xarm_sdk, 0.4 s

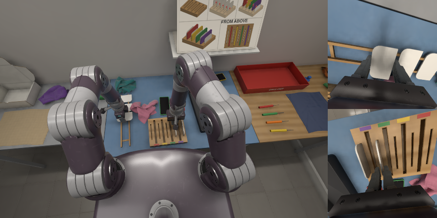R 369 -85 874, 1 0 -100, -7 100 0, 12. L 440 233 836, 2 0 -100, 100 10 2, 59. Base. Head -3 60. Camera 11 -2 1669, 49 -3 -87, -5 -100 0
right.set_servo_cartesian([369.2, -84.8, 874.2, -179.9, 0.5, -176.1])
right.set_gripper_position(107)
left.set_servo_cartesian([440.1, 233.2, 836.2, 179.0, 0.0, 95.5])
left.set_gripper_position(532)
base.move(0.0, 0.0, 0.0)
head.move(-2.9, 60.2)

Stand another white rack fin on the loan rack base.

right.set_servo_cartesian([368.2, -76.9, 915.6, -179.9, 0.5, -176.1])
right.set_gripper_position(134)
left.set_servo_cartesian([422.2, 192.1, 870.4, 166.9, 1.3, 95.4])
left.set_gripper_position(433)
head.move(-3.0, 60.1)
